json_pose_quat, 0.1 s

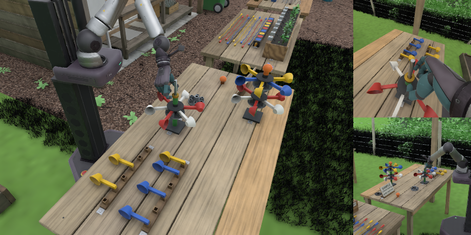R 504 -115 192, 47 -8 -88, -15 -99 1, 29, tips 16 16 107, 16 77 108, 6 44 73, -10 40 64, -21 39 57. Base. Camera 695 -961 827, -15 73 -66, 97 22 2
{"arm": {"position": [0.504, -0.115, 0.192], "rotation": [0.024, 0.966, -0.074, 0.246], "gripper": 0.029, "thumb": [0.016, 0.016, 0.107], "index": [0.016, 0.077, 0.108], "middle": [0.006, 0.044, 0.073], "ring": [-0.010, 0.040, 0.064], "little": [-0.021, 0.039, 0.057]}, "base": [0.000, 0.000, 0.000]}

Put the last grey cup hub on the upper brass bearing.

{"arm": {"position": [0.482, -0.090, 0.204], "index": [0.016, 0.078, 0.107], "middle": [0.006, 0.044, 0.074], "ring": [-0.010, 0.039, 0.065], "little": [-0.021, 0.039, 0.059]}}
